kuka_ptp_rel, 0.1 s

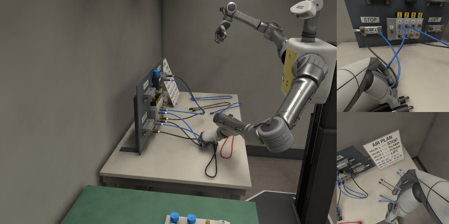R joints 11 97 12 82 -67 98 -121, 467 -498 464, -13 74 -66, 60 -47 -64, 12, tips 16 31 122, 18 71 124, 7 47 80, -11 44 71. L joints 31 59 -58 116 -156 41 -87, 506 130 12, 4 -55 -83, -100 -8 1, 4, tips 17 -37 122, 18 -67 123, 7 -47 75, -11 -45 67. Torso joints 743. Base. Camera 471 1555 759, 16 -91 -37, -99 -17 0

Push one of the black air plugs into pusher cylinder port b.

R: GRIP(11.6)
L: PTP_REL {A1 0.25, A2 0.26, A3 0.09, A4 0.37, A5 0.37, A6 0.27, A7 0.01}
L: GRIP(14.8)
L: SET_thumb({thumb_x 0.0, thumb_y 1.4, thumb_z -0.3})
